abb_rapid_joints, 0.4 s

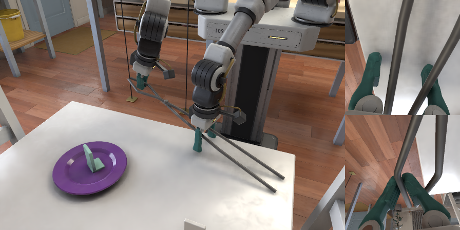R joints 7 42 4 99 -29 46 -72, 474 -264 836, -9 -30 -95, 100 -1 -9, 0. L joints -28 74 -8 54 9 52 95, 556 -32 752, 0 2 -100, 97 -26 0, 58. Torso joints 619. Camera 1098 109 1227, -75 -33 -58, -39 92 -1
T_ROB_R: MoveAbsJ [7.2,42.5,4.4,99.3,-29.4,46.1,-71.9], vmax, fine, tool0;
T_ROB_R: g_MoveTo 0.0;
T_ROB_L: MoveAbsJ [-27.6,73.8,-8.4,54.5,8.8,52.3,94.7], vmax, fine, tool0;
T_ROB_L: g_MoveTo 57.8;
Set_torso [619.4];

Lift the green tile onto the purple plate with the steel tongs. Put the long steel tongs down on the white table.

T_ROB_R: MoveAbsJ [9.3,46.9,4.3,99.8,-29.7,38.5,-72.1], vmax, fine, tool0;
T_ROB_L: MoveAbsJ [-28.1,67.9,-8.8,58.7,8.6,54.1,94.6], vmax, fine, tool0;
